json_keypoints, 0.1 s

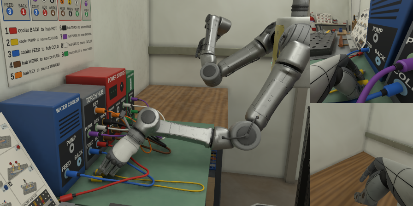R 504 -441 293, 37 21 -91, 43 -90 -3, 18, tips 15 27 134, 16 75 136, 7 47 80, -11 43 71. L 716 562 16, 60 -2 -80, 0 -100 2, 3, tips 16 -38 134, 19 -65 135, 7 -47 73, -11 -44 64. Base. Camera 330 1410 507, 22 -94 -27, -97 -23 0
{"right": {"points": [460.2, -466.0, 401.8, 496.2, -424.2, 293.6, 512.6, -458.1, 292.4], "thumb": [14.8, 27.4, 133.8], "index": [16.4, 75.4, 135.5], "middle": [6.7, 46.9, 80.3], "ring": [-10.5, 43.3, 71.3]}, "left": {"points": [643.0, 564.4, 111.6, 715.5, 551.1, 16.3, 715.5, 573.6, 15.8], "thumb": [16.5, -37.7, 133.8], "index": [18.8, -65.4, 135.3], "middle": [6.8, -47.3, 72.7], "ring": [-10.8, -44.2, 64.1]}, "base": [0.0, 0.0, 0.000]}

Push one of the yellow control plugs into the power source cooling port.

{"right": {"points": [460.2, -466.0, 401.8, 496.2, -424.2, 293.6, 512.5, -458.0, 292.5], "thumb": [14.6, 27.5, 133.8], "index": [16.0, 75.5, 135.9], "middle": [6.7, 47.0, 80.0], "ring": [-10.5, 43.3, 71.1]}, "left": {"points": [642.0, 564.9, 119.1, 714.5, 552.8, 23.7, 714.6, 572.8, 23.3], "thumb": [19.2, -66.5, 121.2], "index": [22.0, -37.2, 122.2], "middle": [6.8, -47.3, 69.7], "ring": [-10.8, -45.1, 61.1]}, "base": [-0.1, 0.0, 0.000]}
